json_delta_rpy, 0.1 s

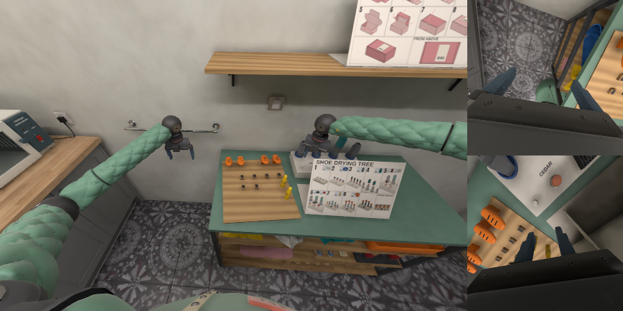R 785 -367 1025, 1 -1 -100, -49 -87 1, 41. L 760 329 1006, 0 0 -100, 6 -100 0, 110. Base. Camera 147 4 1635, 71 5 -70, 6 -100 0

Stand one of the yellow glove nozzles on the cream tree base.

{"right": {"position": {"x": -10.1, "y": 20.8, "z": 2.8}, "rotation": {"roll": 0.1, "pitch": 0.0, "yaw": 0.0}}}
